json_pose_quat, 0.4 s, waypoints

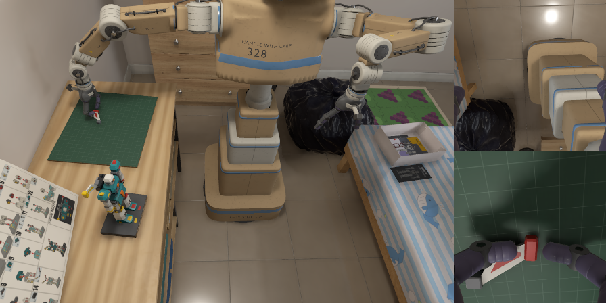R 47 -757 794, 1 0 -100, -97 24 -1, 22, tips 0 -20 130, 0 19 131. L 345 220 1026, 0 0 -100, 0 -100 0, 126, tips 0 75 146, 0 -74 147. Base. Camera 1043 -271 1784, -61 9 -79, 6 100 7
{"right": {"position": [0.047, -0.757, 0.794], "rotation": [0.004, -0.618, 0.786, -0.002], "gripper": 0.022, "thumb": [0.000, -0.020, 0.130], "index": [0.000, 0.019, 0.131]}, "left": {"position": [0.345, 0.220, 1.026], "rotation": [0.000, -1.000, 0.000, 0.001], "gripper": 0.126, "thumb": [0.000, 0.075, 0.146], "index": [0.000, -0.074, 0.147]}, "base": [0.000, 0.000, 0.000]}

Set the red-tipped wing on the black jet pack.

{"right": {"position": [0.047, -0.756, 0.793], "rotation": [0.000, -0.618, 0.786, -0.002], "gripper": 0.012, "thumb": [0.000, -0.014, 0.131], "index": [0.000, 0.013, 0.131]}, "left": {"position": [0.346, 0.220, 1.026]}}
